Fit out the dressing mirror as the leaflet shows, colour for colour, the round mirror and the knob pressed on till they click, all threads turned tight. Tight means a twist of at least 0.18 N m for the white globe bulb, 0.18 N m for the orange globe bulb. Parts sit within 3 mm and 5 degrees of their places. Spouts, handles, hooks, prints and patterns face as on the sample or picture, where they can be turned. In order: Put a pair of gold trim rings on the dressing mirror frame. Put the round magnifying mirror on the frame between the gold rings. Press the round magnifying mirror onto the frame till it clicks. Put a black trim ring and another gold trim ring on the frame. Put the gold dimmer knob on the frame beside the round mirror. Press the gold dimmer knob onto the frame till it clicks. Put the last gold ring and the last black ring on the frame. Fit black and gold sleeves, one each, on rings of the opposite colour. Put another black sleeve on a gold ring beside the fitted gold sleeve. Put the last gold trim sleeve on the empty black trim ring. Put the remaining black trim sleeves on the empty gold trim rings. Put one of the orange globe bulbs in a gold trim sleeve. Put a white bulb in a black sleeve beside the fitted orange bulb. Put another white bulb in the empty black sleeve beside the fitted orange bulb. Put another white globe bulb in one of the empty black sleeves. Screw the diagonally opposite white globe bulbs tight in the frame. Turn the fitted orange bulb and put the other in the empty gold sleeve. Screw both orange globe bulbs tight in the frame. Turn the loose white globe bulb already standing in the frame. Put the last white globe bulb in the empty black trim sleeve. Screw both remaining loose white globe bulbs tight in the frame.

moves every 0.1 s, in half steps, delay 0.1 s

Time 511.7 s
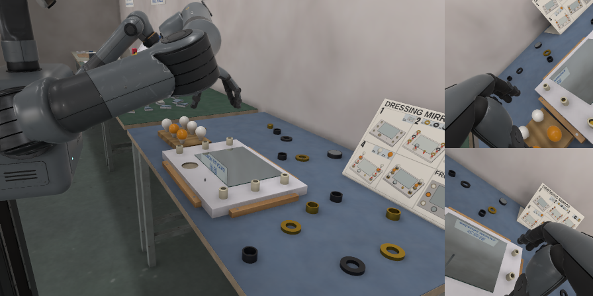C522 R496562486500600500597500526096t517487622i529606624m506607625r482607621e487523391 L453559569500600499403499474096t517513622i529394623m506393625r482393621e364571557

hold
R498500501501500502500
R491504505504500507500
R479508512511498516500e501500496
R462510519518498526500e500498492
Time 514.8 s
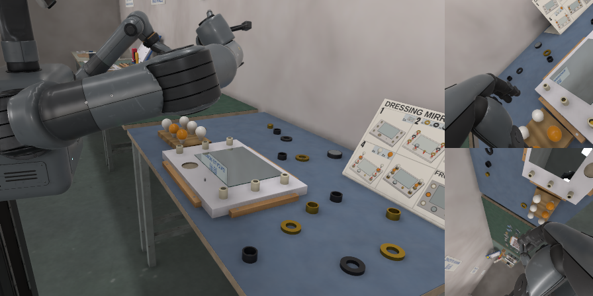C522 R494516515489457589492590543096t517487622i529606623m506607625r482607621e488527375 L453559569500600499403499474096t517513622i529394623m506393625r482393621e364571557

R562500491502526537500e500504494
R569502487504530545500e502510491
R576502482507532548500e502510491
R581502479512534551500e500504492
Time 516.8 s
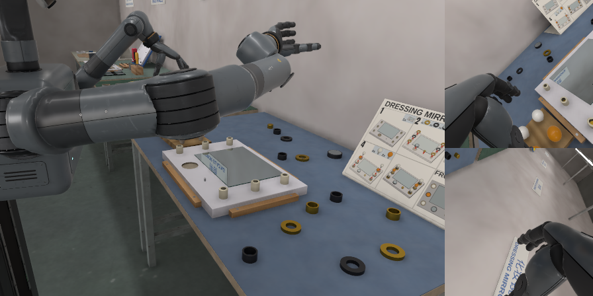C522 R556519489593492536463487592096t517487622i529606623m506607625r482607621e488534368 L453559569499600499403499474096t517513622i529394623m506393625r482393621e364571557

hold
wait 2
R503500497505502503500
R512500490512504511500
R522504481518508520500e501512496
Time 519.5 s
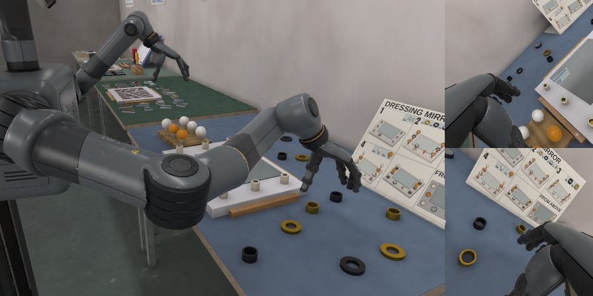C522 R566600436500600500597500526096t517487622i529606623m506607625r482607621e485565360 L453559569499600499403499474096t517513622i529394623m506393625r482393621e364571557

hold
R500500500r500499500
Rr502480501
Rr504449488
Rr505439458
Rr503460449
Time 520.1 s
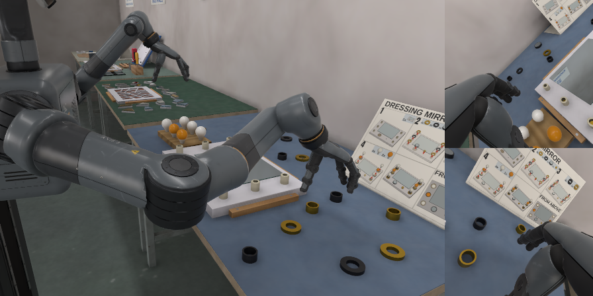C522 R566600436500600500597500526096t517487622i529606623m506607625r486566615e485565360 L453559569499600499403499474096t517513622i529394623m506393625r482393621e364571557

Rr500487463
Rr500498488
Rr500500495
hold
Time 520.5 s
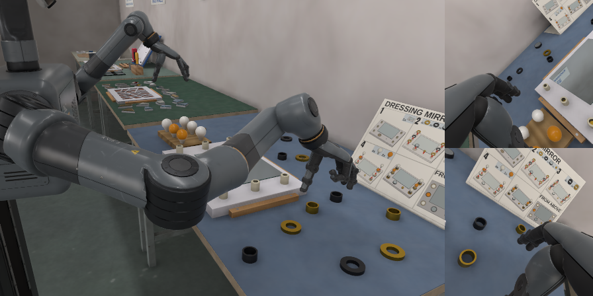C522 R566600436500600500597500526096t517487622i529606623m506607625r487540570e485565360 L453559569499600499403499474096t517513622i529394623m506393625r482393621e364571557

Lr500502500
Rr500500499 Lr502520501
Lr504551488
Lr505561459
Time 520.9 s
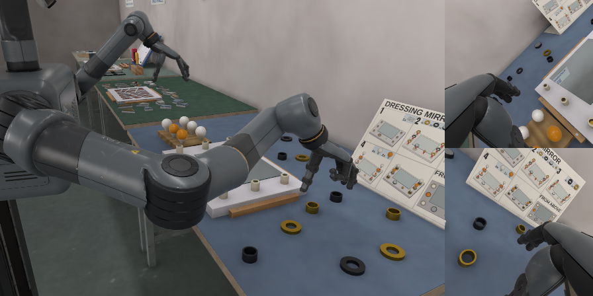C522 R566600436500600500597500526096t517487622i529606623m506607625r487540567e485565360 L453559569499600499403499474096t517513622i529394623m506393625r483408622e364571557

Lr503541450
hold
hold
Lr500500494
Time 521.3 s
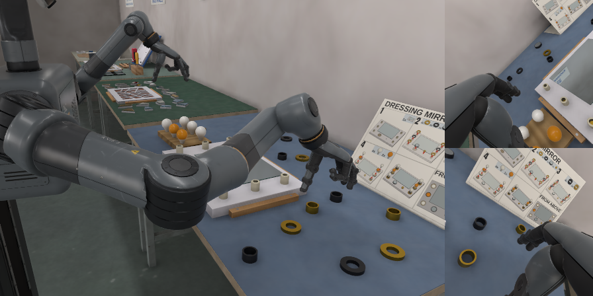C522 R566600436500600500597500526096t517487622i529606623m506607625r487540567e485565360 L453559569500600499403499474096t517513622i529394623m506393625r487461572e364571557

R498500499t500503501i500498501m500497500 L501500502t500497501i500502501m500503500r500499496
R485502498t500508502i499492501m500492500 L507506517500492500500t500492502i499508501m500508500r500499497
R468508499500498500500t500512501i499489501m500488500 L512514536500484500500t500488501i499511501m500512500
R451524497t500507501i499494500m500489500 L519534553500476500500t500493501i499506500m500511500
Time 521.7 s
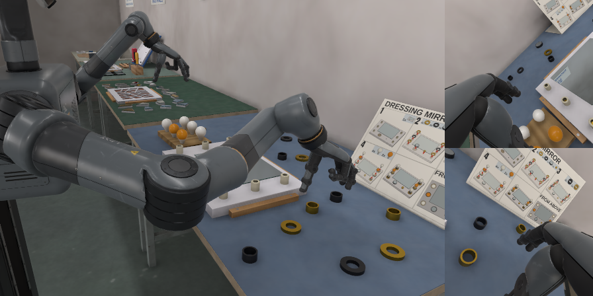C522 R564600436500600500596500526091t517493623i528600625m506601625r487540567e484565357 L455560571499600499405499470091t517507623i528400625m506399625r487460567e364570557

R438542495500496500500t500504500i500496500m500495500 L525552566502468499500t500496500i500504500m500505500
R436554495500494500500t500503500 L527564573502464499500t500497500
R443554496t500517501i499491501m500493500r500500498 L528566575501464498500t500483501i499509501m500507500r500500498
R455550496500496500500t500502500i500498500m500498500r500500499 L530570577501464498500t500498500i500502500m500502500r500500499
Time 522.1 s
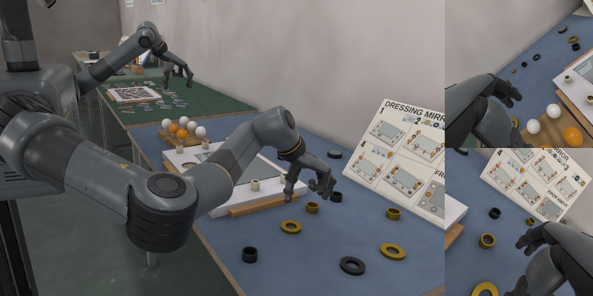C522 R551610435501600500596499529077t517501624i528593625m506593625r487540567e478571349 L460571586499600499414499448076t517500624i528407625m506407625r487460567e364570557

R473540499t500511500i500494500m500493499r500500499 L530572577502462499500t500489500i500506500m500507499r500500499
R489522499t500494499i500502499m500502500r500500501 L530572577502462499500t500506499i500498499m500498500r500500501
L531570579501462498500m500497500
R500500500 L530568577501462498500
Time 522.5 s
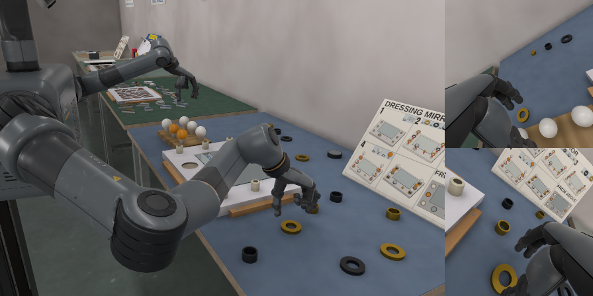C522 R546616434501600500595499531067t517506624i527589625m506589624r487540566e476573348 L466587603499600499433499426066t517494624i527410625m506411624r487460566e369568559

L528570577501462498500
Ri500501500m500501500 L530570577502464499500
L530570577504464499500
L530570575503462497500
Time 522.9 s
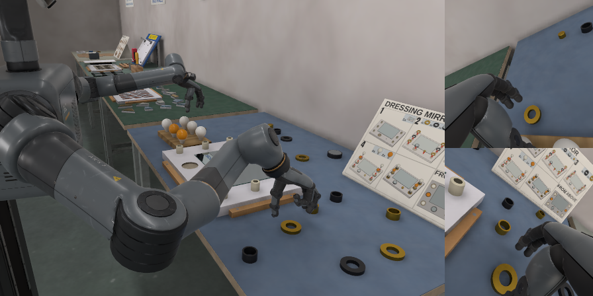C522 R546616434501600500595499531074t517502624i528592624m506592625r487540567e477573348 L473602620499600499456499410073t517498624i528409624m506408624r487460567e382570560

L527568567501466498500
L520556548502472499500
L515542529502480499500
L508524514502490499500
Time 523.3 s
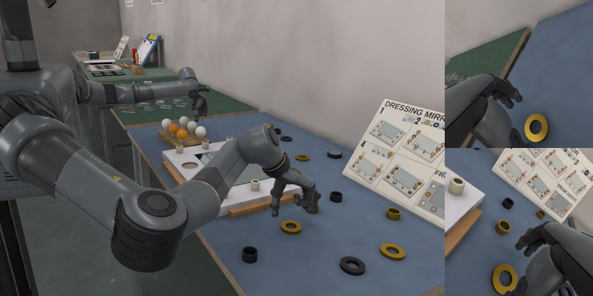C522 R547616434501600500595499531074t517502624i528592624m506592625r487540567e477573348 L477615633500600500478499402073t517498624i528409624m506408624r487460567e397576559

hold
hold
hold
R501520498t500503500i500496500m500497500 L498518501t500497500i500504500m500503500
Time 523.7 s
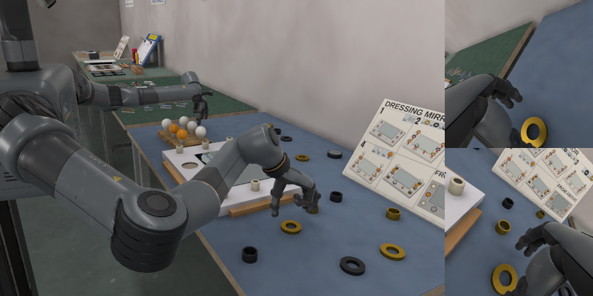C522 R546616434501600500595499531074t517502624i528592624m506592625r487540567e477573348 L478617634500600500481500402073t517498624i528409624m506408624r487460567e398576558

R501538496502500499500t500505500i499494500m500495500 L496538501t500495500i499506500m500505500
R501546496t500505500i499494500m500495500e493512496 L498546501t500495500i499506500m500505500
R501540498t500505500i500496500m500495500 L499542498t500499500i500501500m500501500
R501530498t500510500i500495500m500495499r500500499 L498530499t500490500i500506500m500505500r500500499
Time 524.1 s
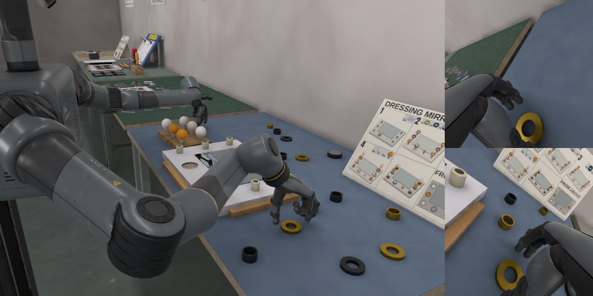C522 R547624434501600501595499531064t517506624i527586624m506587625r487540567e475576347 L478625634500600500480500402063t517494624i527415624m506413624r487460567e398579557

R499520498t500501500i500499500m500498500r500500501 L498518501t500498500i500501500m500502500r500500501
R500510500t500499500r500500501 L500512500t500492500i500505500m500505500r500500499
R500512500 L500514500t499500500i500498500m500500501r500500501
Lm500499500
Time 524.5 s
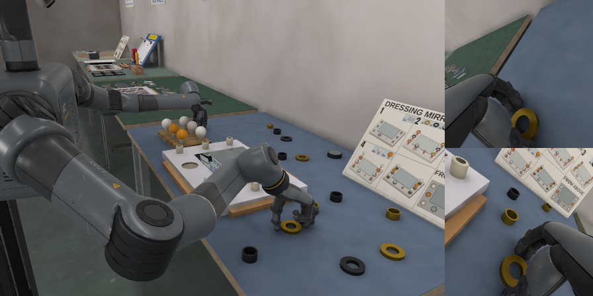C522 R547627433501600501595499531058t517510623i527584624m506584625r487540567e475577348 L477627634500600500480500402056t517490624i527418624m506417624r487460566e398580557

Rt499498500 L501514502t500501500m500499500
hold
Rt499497500
Rt499502500i500497500m500497500 Lt500497500i500503500m500503500
R500510500t500505500i499494500m500495500 L500510500t500494500i499506500m500505500
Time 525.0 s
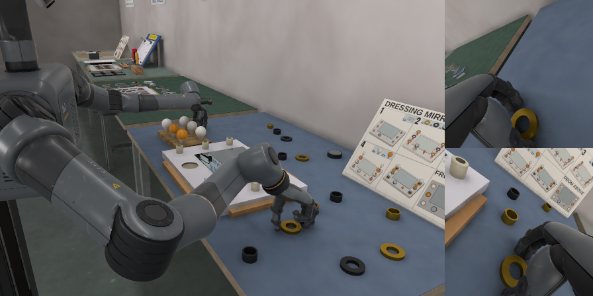C522 R547627433501600501595499530057t517510623i527584624m506584624r487540567e475577348 L478628634500600500480500402059t517491623i527416624m506416625r487460567e398580557

R500506500 L500506500m500505500
R500506500i500495500m500495500 Li500505500m500505500
Rt500505500i500495500m500495500 Lt500495500i500505500m500505500
Ri500495500m500495500 Lm500505500
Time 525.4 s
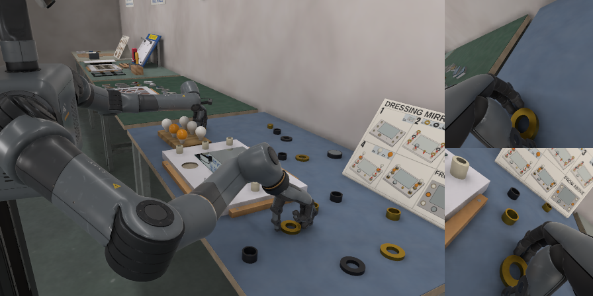C522 R547627433501600501595499531050t517511623i526576624m506578624r487540567e475577348 L477628634500600500480500402050t517489623i526423624m506423625r487460567e398580557

Rt500505500i500496500m500495500 Lt500495500i500505500m500505500
Rt500501500i500501500m500495500 Lt500494500i500504500m500505500
Rt500502500i500499500m500499500r500500499 Lt500499500i500499500m500501500
Rt500508500i500497500m500499500 Lt500493500i500501500m500502499r500500499
Rt501513499i500495499m500497499r500500497 Lt501488499i500504499m500504498r500500497
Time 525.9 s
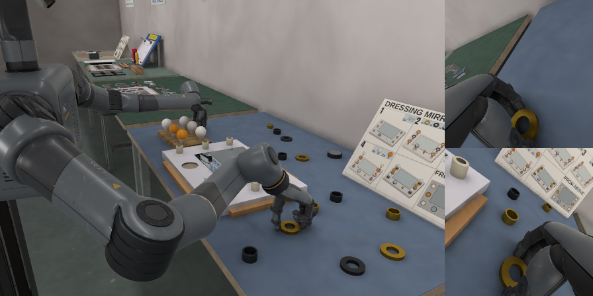C522 R547627434501600501595499531047t517511624i526574625m506575625r487540567e475577348 L477628634500600500481500402047t517489624i526426625m506426625r487460567e398580557

Rt501516498i500494499m500495498r500500497 Lt501484498i500506499m500506498
R502502499r500500497 L501502502r500500497
R502492499t501516498i500494499m500494498r500500497 L502490501t501484498i500506499m500507498r500500497
R501478502m500493499r500500497 L502472499r500500497e494484508
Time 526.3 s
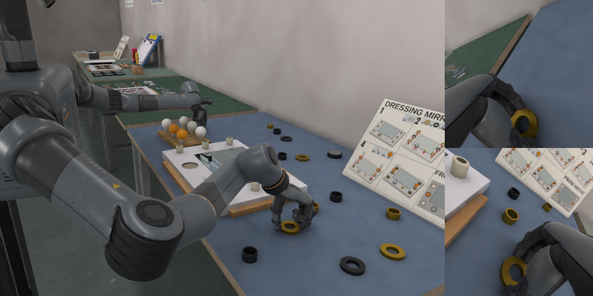C522 R547626433500600501595499531044t517514623i526574624m506575624r487540563e475577347 L478627634500600500481500402044t517487623i526427624m506426624r487460563e398580557

R486462508i499493499r500500497 L499442496r500500497
R466452514r500500497 L496420493500504500500r500500497
R445452526 L493410477500506500500
R431458534r500501498 L489414455500506500500r500499497
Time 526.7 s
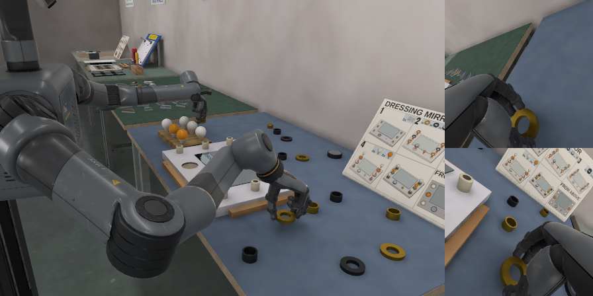C522 R540617437501600501595499531044t517514623i526574625m506575625r487540559e475574347 L477612632500600500478500402044t517487623i526427624m506426624r487460559e394574559

R422464539 L484434430500506500500
R422468539e510496512 L479460412498506501500
R420470540r500501499 L476482401498506501500r500499499e433492498
R422468539 L475496397498506501500
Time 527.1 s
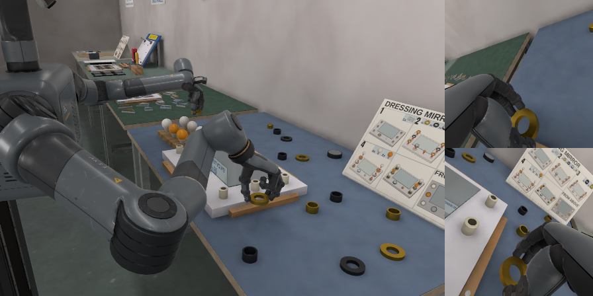C522 R523610445501600501595498530044t517514623i526574625m506575625r487542558e477574349 L473601614500600501474501403044t517487623i526427624m506426624r487458557e381571560

R424472538 L474504395498506501500
R431478534 L474506395498506501500
R446490528 L474506395498506501500
R462498519 L474504395498506501500
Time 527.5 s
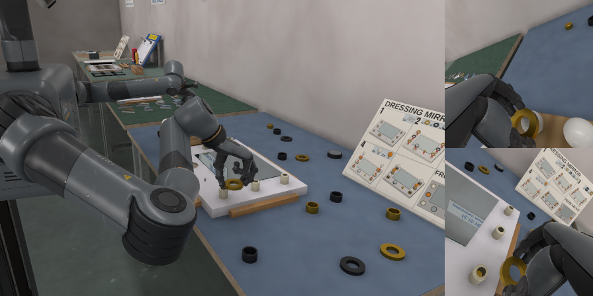C522 R508605453501600501595499531044t517514623i526574625m506575625r487542557e479576355 L467602591501600501469501405044t517487623i526427624m506426624r487458557e370574558

R480502510 L474504395498506501500
R492502502499500502500 L476504395498506501500e474510489
L476506395498506501500t500486498r500499500e479506491
L476506401498506501500e485506492
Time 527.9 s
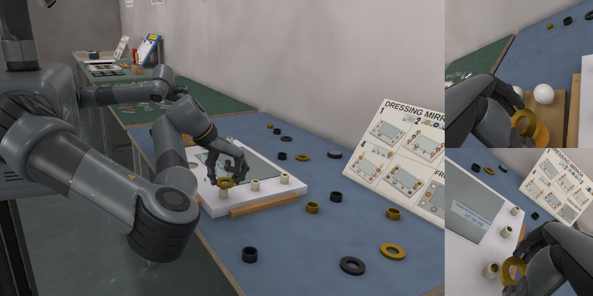C522 R505606454500600500595500530044t517514623i526574625m506575625r487542557e480577357 L462603569501600501465502406044t517487623i526427624m506426624r486458557e364576555

L482504428
L488502460498502501500
L495504474
L496504478
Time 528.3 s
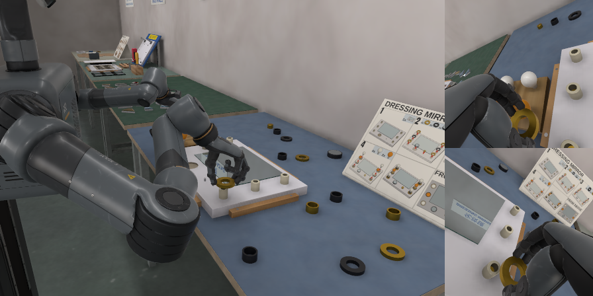C522 R505606454500600500595500530044t517514623i526574625m506575625r487542557e480576357 L459603558501600501463501407044t516487623i526427624m506426624r486457557e362577554

L496504478498502501500
L493502477e501510496
R500498500 L493498483502502499500e516578468
L495500481e541650426
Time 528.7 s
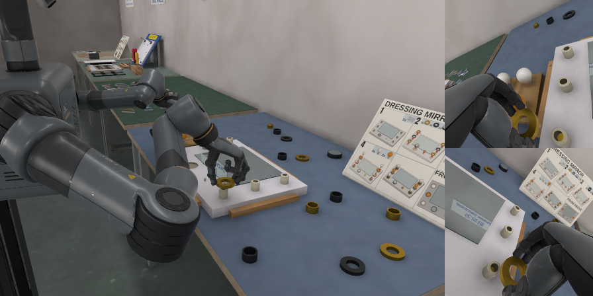C522 R505605454500600500595500530044t517514623i526574625m506575625r487542557e480577357 L458604553501600501462501408044t516487623i526427624m506426624r486457557e363584551

L493510469e556660397
L493516462e548622393
L494512473e529568427
Le511522472
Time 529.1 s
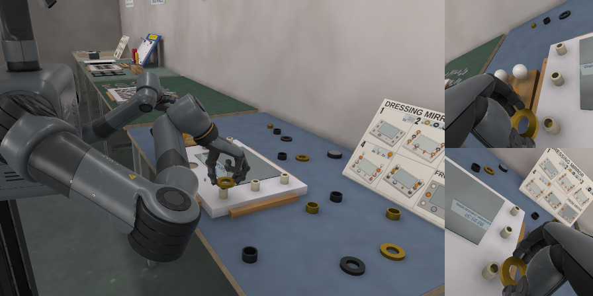C522 R505605454500600500595500530044t517514623i526574625m506575625r487542557e480576357 L456606546501600501461501408044t516487623i526427624m506426624r486457557e372610531

hold
hold
R496510516 L517510493498502501500
R494520529 L532520489
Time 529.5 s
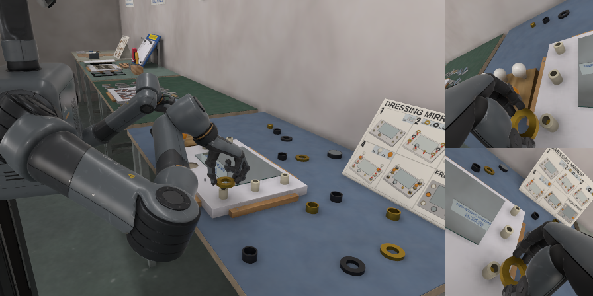C522 R505606455500600500595500530044t517514623i526574625m506575625r487542557e480577358 L458607546500600500461500408044t516487623i526427624m506426624r486457557e374611531

R495524533 L535524492498500501500
R495522526 L527524494
R496518514 L515520494498500501500
R497514503 L503514497
